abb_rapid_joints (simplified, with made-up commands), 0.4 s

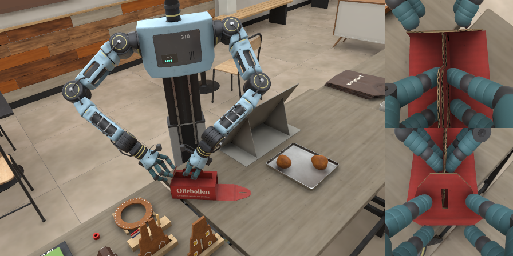R joints 35 56 -77 100 90 -29 37, 405 -121 108, 18 66 -73, 96 -27 0, 32, tips 18 -24 131, 19 24 131, -19 24 131, -19 -24 131. L joints 46 19 -78 74 77 -58 26, 421 -37 96, -14 -48 -87, -95 31 -2, 0, tips 18 4 127, 19 -10 128, -19 -8 128, -19 8 128. Torso joints 935. Base. Camera 1357 -57 939, -83 5 -55, 13 99 -10
T_ROB_R: MoveAbsJ [34.6,56.3,-76.9,99.8,90.4,-28.6,36.5], v10, fine, tool0;
T_ROB_R: g_MoveTo 31.8;
T_ROB_R: Set_thumb [18.4,-23.7,130.7];
T_ROB_R: Set_index [18.6,24.3,131.2];
T_ROB_R: Set_middle [-18.6,24.1,131.3];
T_ROB_R: Set_ring [-18.6,-23.9,131.4];
T_ROB_L: MoveAbsJ [45.7,18.6,-77.6,73.6,77.4,-58.2,26.3], v10, fine, tool0;
T_ROB_L: g_MoveTo 0.0;
T_ROB_L: Set_thumb [18.2,3.6,127.1];
T_ROB_L: Set_index [18.6,-10.4,127.8];
T_ROB_L: Set_middle [-18.6,-8.0,127.7];
T_ROB_L: Set_ring [-18.6,8.2,128.4];
Set_torso [935.1];
Set_base [0.0,0.0,0.0];

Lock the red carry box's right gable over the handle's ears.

T_ROB_R: MoveAbsJ [36.8,52.7,-78.6,98.7,82.3,-30.4,45.4], v40, fine, tool0;
T_ROB_R: g_MoveTo 31.9;
T_ROB_R: Set_thumb [18.4,-24.1,131.2];
T_ROB_R: Set_index [18.6,24.3,131.7];
T_ROB_R: Set_middle [-18.6,23.5,130.9];
T_ROB_R: Set_ring [-18.6,-23.3,130.6];
T_ROB_L: MoveAbsJ [45.6,18.6,-77.5,73.3,77.5,-58.2,26.0], v10, fine, tool0;
T_ROB_L: Set_thumb [17.9,-4.4,122.6];
T_ROB_L: Set_index [18.6,2.6,120.8];
T_ROB_L: Set_middle [-18.6,-7.0,127.7];
T_ROB_L: Set_ring [-18.6,5.2,127.4];
Set_base [-0.2,0.1,0.0];
